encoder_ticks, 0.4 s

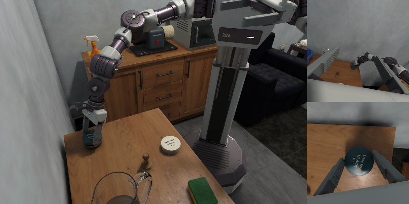R joints 83 41 -117 46 -45 4 -50, 663 -504 48, 33 -16 -93, -45 -90 0, 79. L joints 73 30 -34 135 -62 -30 -57, 501 -42 521, 57 -82 -7, -81 -57 16, 104. Torso joints 768. Camera 1116 -49 642, -76 -29 -58, -35 94 -1
2992,2520,719,2568,1535,2093,1474,79,2878,2393,1657,3586,1341,1701,1405,104,768

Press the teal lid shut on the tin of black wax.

2982,2509,717,2545,1543,2101,1470,68,2877,2393,1657,3586,1342,1702,1404,104,768
